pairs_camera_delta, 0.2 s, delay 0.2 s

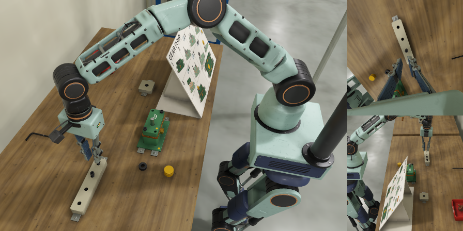R -243 118 840, -3 69 72, -95 -24 19, 21. Base. Camera 822, 3 -69 -72

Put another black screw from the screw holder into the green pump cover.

position x=-13 y=+35 z=+19 rotation rx=-0.9 ry=+8.7 rz=+9.8 | base forward=+0 left=+0 turn_left=+0.0
